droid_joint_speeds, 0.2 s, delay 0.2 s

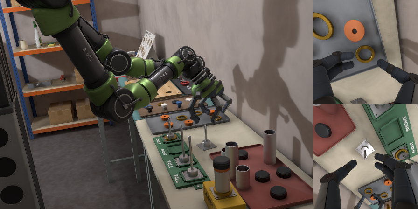R joints -29 18 88 -34 -87 -120, 563 -17 953, -2 1 -100, -82 57 3, 41, tips 0 -30 145, 12 29 147, -12 28 147. L joints 2 31 52 31 -50 131, 714 194 871, 4 -2 -100, 83 -56 5, 48, tips 0 33 129, 12 -32 131, -12 -32 130. Torso joints 729. Base. Camera 68 -1099 1439, 27 91 -33, 94 -31 -10

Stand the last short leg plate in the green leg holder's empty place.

[0.00, -0.01, -0.47, -0.04, 0.40, 0.27, 0.66, 0.000, 0.000, 0.000, 0.000, 0.000, 0.000, 0.000, 0.000, 0.000, 0.00, 0.04, -0.19, 0.07, 0.12, -0.11, 0.62, 0.000, 0.000, 0.000, 0.000, 0.000, 0.000, 0.000, 0.000, 0.000, 0.000, 0.000, 0.000, 0.00]
